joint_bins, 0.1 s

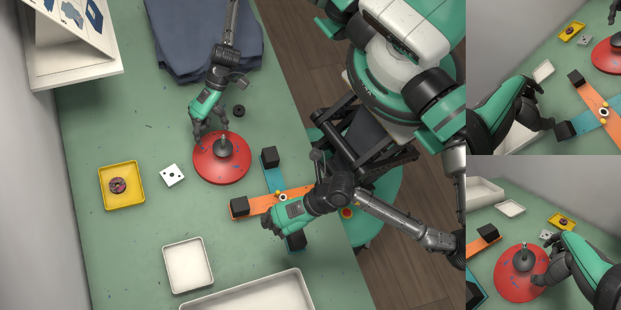R joints 106 70 -101 120 69 -43 66, 524 -152 99, -2 42 -91, 100 4 0, 47, tips 15 4 125, 15 89 126, 6 44 74, -10 39 64, -22 39 58. L joints 87 61 -66 119 66 -74 39, 523 166 153, 0 1 -100, -95 31 0, 40, tips 15 -9 124, 15 -85 125, 6 -43 74, -10 -40 66, -22 -38 59. Torso joints 190. Camera 879 400 1369, -26 -33 -91, -84 54 5

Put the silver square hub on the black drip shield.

124 119 129 111 135 133 118 121 128 127 128 127 130 128 128 128 128 128 128 128 128 128 128 128 128 128 128 128 128 128 105 128 128 128 128 128 128 128 128 128 128 128 128 128 128 128 128
